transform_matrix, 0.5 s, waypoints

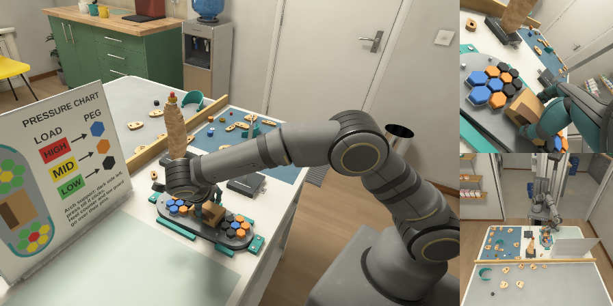R 478 201 46, -4 -1 -100, 28 -96 -1, 52, tips 13 10 104, 17 74 107, 3 74 105. Base. Camera 105 552 596, 54 -61 -58, -72 -69 7
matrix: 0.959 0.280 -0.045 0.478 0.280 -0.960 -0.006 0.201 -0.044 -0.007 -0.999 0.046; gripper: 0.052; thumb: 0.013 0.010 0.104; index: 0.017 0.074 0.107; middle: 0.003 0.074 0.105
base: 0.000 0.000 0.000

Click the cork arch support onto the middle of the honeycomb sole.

matrix: 0.959 0.280 -0.044 0.477 0.280 -0.960 -0.006 0.201 -0.044 -0.007 -0.999 0.037; gripper: 0.037; thumb: 0.015 0.044 0.095; index: 0.017 0.056 0.106; middle: 0.004 0.057 0.102
